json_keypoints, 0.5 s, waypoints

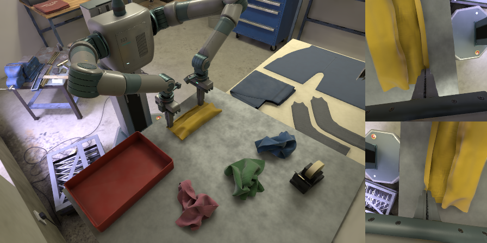R 489 -108 13, 0 0 -100, 100 -2 0, 2. L 494 114 13, -1 0 -100, -100 1 1, 2. Base. Camera 1134 -585 887, -51 45 -73, 70 71 -5
{"right": {"points": [488.8, -107.3, 133.3, 478.2, -107.6, 13.3, 500.4, -108.0, 13.3]}, "left": {"points": [494.6, 114.1, 133.4, 482.7, 114.3, 13.4, 504.7, 114.0, 13.3]}, "base": [0.0, 0.0, 0.000]}

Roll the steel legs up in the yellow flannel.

{"right": {"points": [501.2, -108.0, 156.5, 485.8, -107.9, 36.9, 508.7, -108.3, 36.2]}, "left": {"points": [504.8, 114.5, 156.4, 490.1, 114.8, 36.8, 513.2, 114.5, 36.2]}, "base": [0.2, 0.0, 0.000]}
